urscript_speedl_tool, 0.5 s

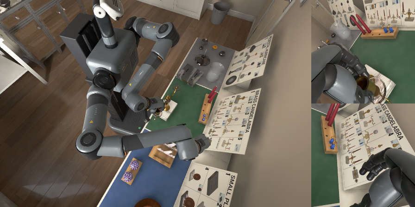R 204 775 158, 0 100 0, 89 0 45, 60, tips 16 8 124, 27 85 124, 6 85 125, -13 40 66. L 10 796 356, 2 100 2, -85 3 -52, 21, tips 17 -28 124, 25 -66 125, 6 -65 124, -14 -43 56. Base. Camera 996, 0 89 45, 100 0 0

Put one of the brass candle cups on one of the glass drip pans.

speedl(in_tool([0.000, 0.000, 0.000, 0.00, 0.00, 0.00]), a=5) # right
rq_move(95) # right
set_thumb([0.000, 0.000, 0.000]) # right
set_index([0.000, 0.000, 0.000]) # right
set_middle([0.000, 0.000, 0.000]) # right
set_ring([0.000, 0.000, 0.000]) # right
speedl(in_tool([0.000, 0.001, 0.014, 0.00, 0.02, 0.00]), a=5) # left
rq_move(237) # left
set_thumb([0.000, 0.000, 0.000]) # left
set_index([0.000, 0.000, 0.000]) # left
set_middle([0.000, 0.000, 0.000]) # left
set_ring([0.000, 0.000, 0.000]) # left
set_base([0.000, 0.000, 0.000])
